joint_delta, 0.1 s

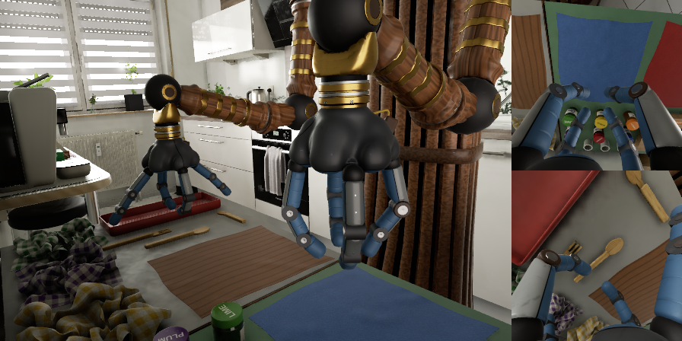R joints -28 7 38 101 -4 -106 -93, 577 -297 829, 0 0 -100, 16 99 0, 34, tips 0 -27 163, 146 0 157, 0 26 163, -146 0 157. L joints -6 15 0 99 0 -114 -44, 636 189 898, 0 -1 -100, -64 77 0, 44, tips 0 32 179, 31 0 179, 0 -32 179, -32 0 179. Torso joints 499. Base. Camera 1019 409 1100, -70 -68 -22, -69 72 -5

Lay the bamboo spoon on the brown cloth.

R497500498495498510509501t500500500i501500500m500500500r499500500 L507508495489500504463499t500500500i500500500m500500500r500500500
